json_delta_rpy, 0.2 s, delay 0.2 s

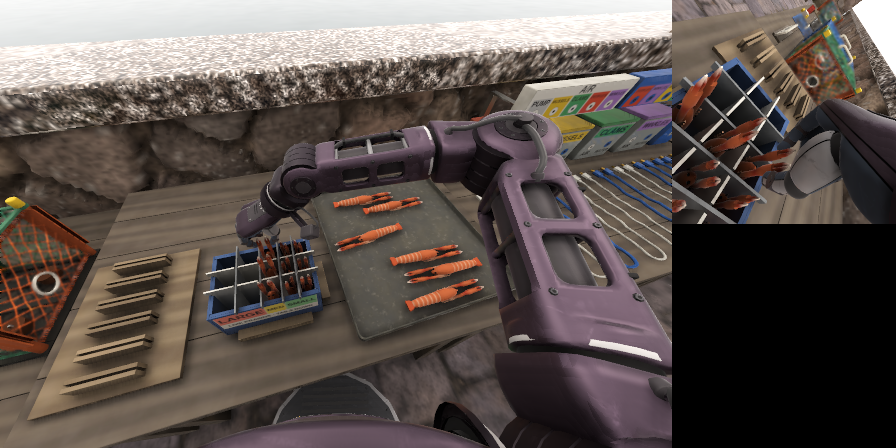R 397 140 147, 18 7 -98, -23 97 3, 13, tips 13 20 105, 12 56 105, 5 36 57, -9 34 51, -18 34 46. Base. Head -1 50. Camera 128 -3 522, 64 -2 -77, -3 -100 0

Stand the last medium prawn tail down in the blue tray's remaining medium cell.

{"arm": {"grip": 0.17, "thumb": {"thumb_x": -0.8, "thumb_y": -5.8, "thumb_z": 1.0}, "index": {"index_x": -0.9, "index_y": 4.4, "index_z": 1.0}}}
